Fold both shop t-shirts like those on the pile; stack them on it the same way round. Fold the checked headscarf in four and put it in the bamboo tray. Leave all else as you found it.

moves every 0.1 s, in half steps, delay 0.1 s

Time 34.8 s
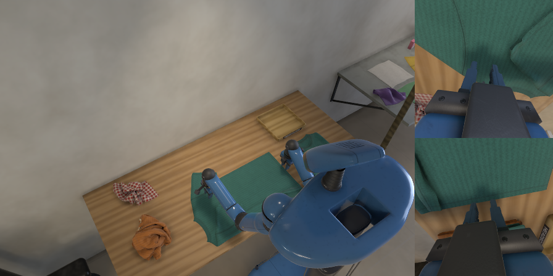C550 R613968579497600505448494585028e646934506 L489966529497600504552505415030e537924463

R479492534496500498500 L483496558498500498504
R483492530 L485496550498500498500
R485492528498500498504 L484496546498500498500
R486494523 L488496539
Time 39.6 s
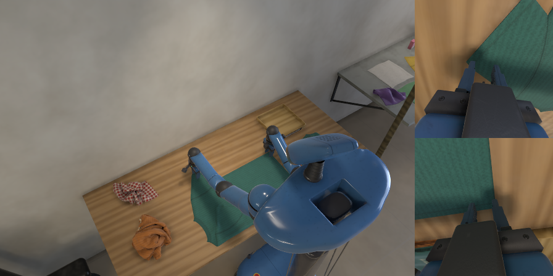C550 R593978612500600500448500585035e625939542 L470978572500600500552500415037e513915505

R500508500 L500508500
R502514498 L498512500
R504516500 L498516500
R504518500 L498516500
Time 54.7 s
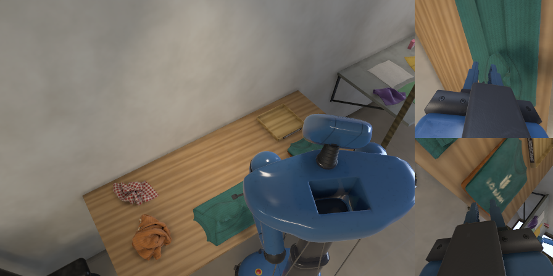C550 R673940546497583556496444583026e655908438 L547938512497588547504547412024e566896407

B489505429
B490504435
B491503441
B492503449
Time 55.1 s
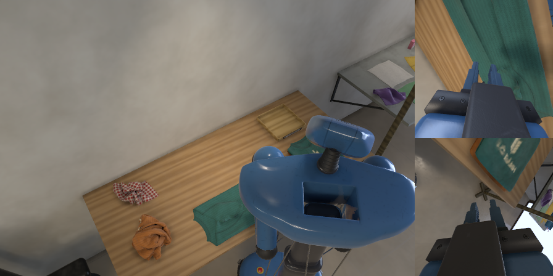C550 R692940525509583555514444582026e651908423 L562938519508588546485547413024e557896413

B493503458
B494502467
B496501477
B498501488
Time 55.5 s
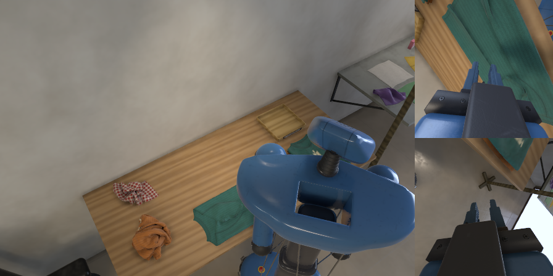C550 R701940510516583554525444579026e647908414 L572938522514588545473547416024e553896417

hold
hold
hold
hold
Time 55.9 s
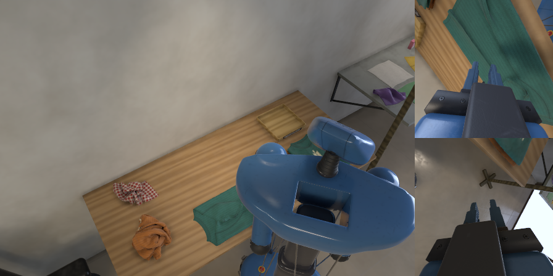C550 R702940507517583553526444579026e646908413 L573938522515588544472547416024e552896417

hold
R494502501500502500500 L502502504500496498500
R490504505498502502500 L505504510498490498500
R489506507496502502500 L505506512498488498500
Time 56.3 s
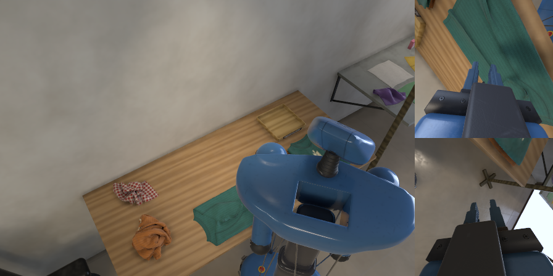C550 R702940508518583553527444578026e646908413 L573939522515588544473547416024e552896418

R489506507498504502500 L505506512498488498503
R488506505498504502500 L505506514498488498500
R486506505498504502500 L505506512498488498500
R487506507496504502500 L507506511498486496500
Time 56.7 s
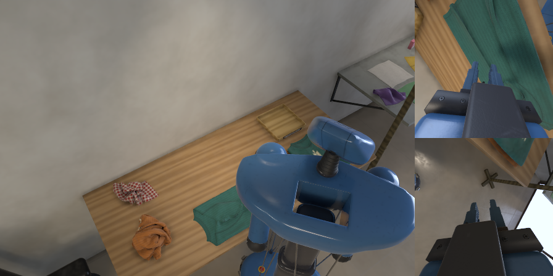C550 R699941509518584551530446579026e648909412 L574940525512589544482546413027e548898422

R486508505496504502500 L507506513498486496500
R485508508498504502500 L508508515498486496500
R485508509498504502500 L508510517498484496500
R483508510496504502500 L508510517498482498500
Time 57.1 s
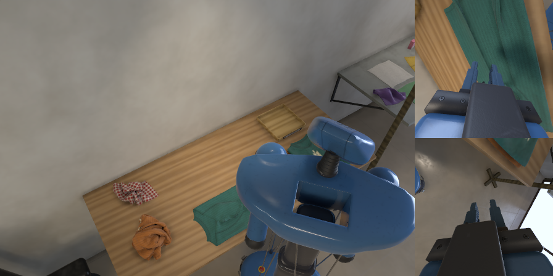C550 R695943511518586548534449579026e651909412 L576942528509589544494544411027e547901428

R483508508496506502500 L508508517498482496500
R481508510496506502500 L508508517498482496500
R479510510496506504503 L510510519496480496500
R479512510496506504500 L510512521495478494500
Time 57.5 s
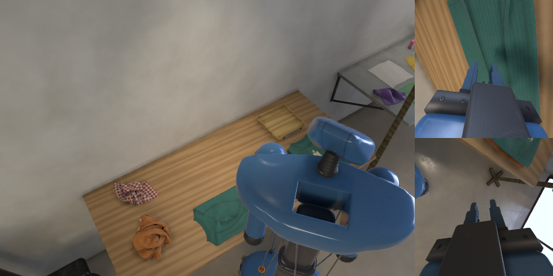C550 R692945513518587545537451579026e654909413 L578944532506590543506543410027e546904433

R477512512494506505500 L510512523495476494500
R475512512494506505500 L512514525496476496500
R475512512494506505500 L512514525496476496503
R473514513494508505500 L512514525495474494500
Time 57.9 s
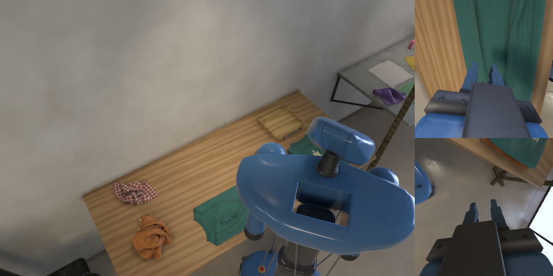C550 R687948515518589541543455579029e657910415 L580947537501591541523539411027e548907441

R473514513494508505500 L513514527495472494500
R471514515494508505500 L513514529495472494500
R471516515494508505500 L515514529495470492500
R469516515494508505500 L515516529495470492500
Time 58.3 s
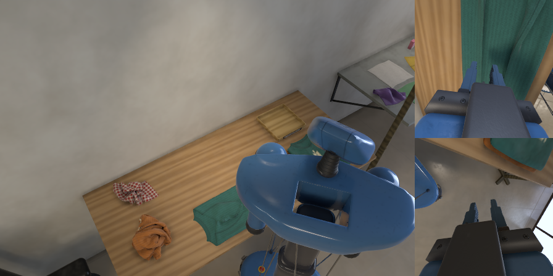C550 R681951518517592536549460578029e660911419 L583950543497593537543535417030e551910450

R469516515495508507503 L515516531495470494500
R469514515495508507500 L513516531495468494500
R467516515494510505500 L515516531495468492500
R467516517492510505500 L515516531495468492500
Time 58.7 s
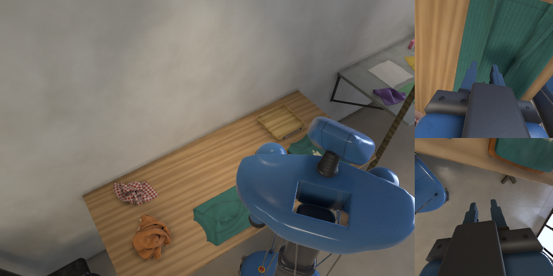C550 R674954521516594531555466576029e662912424 L586954550493594533564530429030e555912460

R467516517493508507500 L515516533493468493503
R467516517495508507500 L515518533493468493500
R467518515495510507500 L515518533495466494500
R467516515492510505500 L515516531495466494500
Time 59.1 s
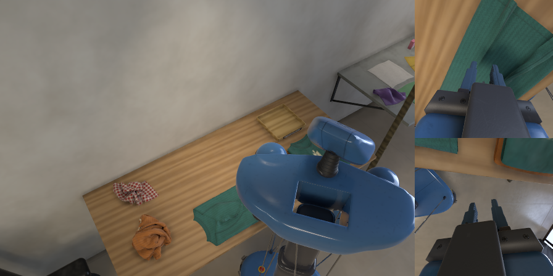C550 R667958525514596525562472573032e663913431 L590958557491596527581522446033e560913470

R467516515492508505500 L515516531495468492500
R467516515495508507500 L515516531495470492500
R469516515495510507503 L515516531495470492500
R469514515494508505500 L515516529495470492500
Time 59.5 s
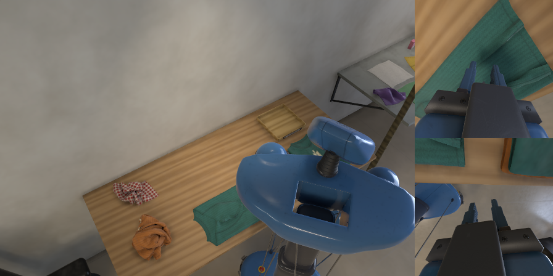C550 R660962528512597520568478570032e662913438 L593962564490597521593517467033e565912480

R469514515494508505500 L513514529495470494500
R471514515494508505500 L513514529495470494500
R473514513494508505500 L513514527495472494503
R473514513495508507500 L512514525495474494500
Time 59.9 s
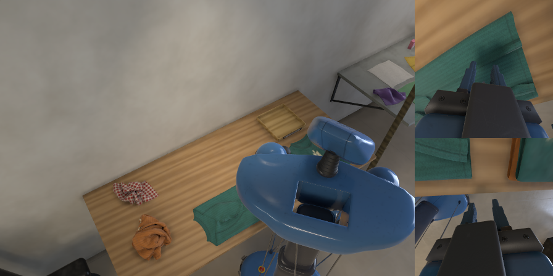C550 R653966532510598514573483566035e661912445 L596965570490598514599511489033e569910489

R475512512494508505500 L512512525495474494500
R475512512494506505500 L512512525497476494500
R475512510496506504500 L512512523497478494500
R479510510496506504500 L510510521495478494500
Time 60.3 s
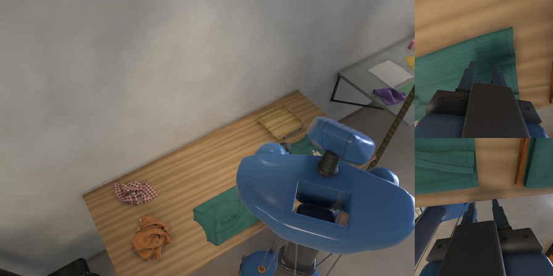C550 R647969535507599510577489562035e660912451 L599968576492599509599507508036e572908497

R481508510496506504500 L510510519498478496500
R481508510496506502500 L510510517498480496500
R481510508496506502500 L508508517498482496500
R483508508496504504500 L508508519498484496500
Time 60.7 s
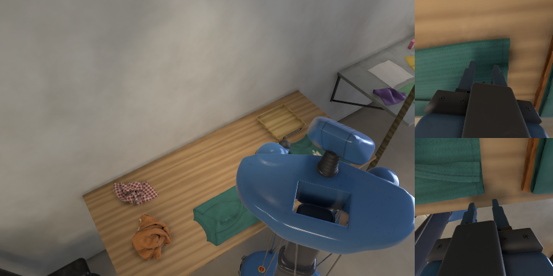C550 R643971537505600506581492559035e658911455 L601971581494600506597504525036e574905504

R483508508496504504500 L508508515498484496500
R485506509498504502500 L508506515498484496500
R487508507498504502503 L507506513498486496500
R486508505496504502500 L507506513498486496500
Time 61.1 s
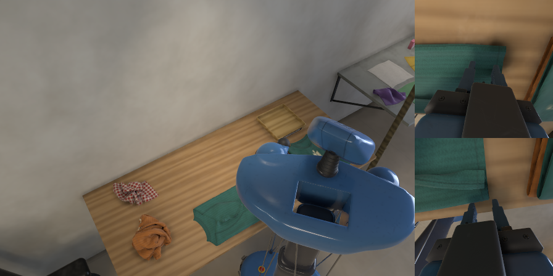C550 R639973539503600504583496556035e657909460 L603973585497600503593502538036e576902510

R486506505496504502500 L505506512498488496500
R488504505498504502500 L505506512500488498500
R488504505498504502500 L505506510498488498500
R488506505 L505504512498488498500
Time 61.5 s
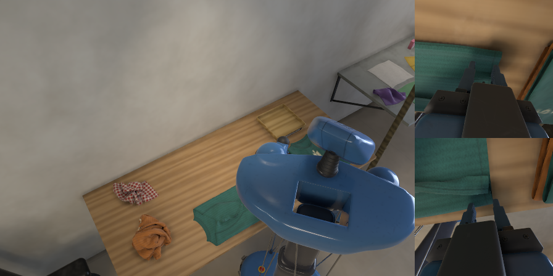C550 R636975540501600501585498553038e656909462 L604975587498600501589501546036e577900513

R490504505498502502500 L505504512500490498500
R494502503 L503502506500494498500
hold
hold
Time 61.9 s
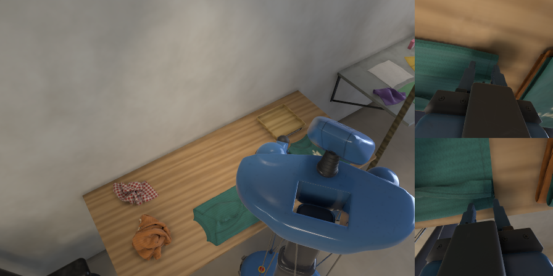C550 R634976541500600500585500552038e655908464 L605976589500600500585500552036e578898516

L500500498
hold
R500500500
R500502500 L500502500
R500506500 L500506502
R500510498 L500510502
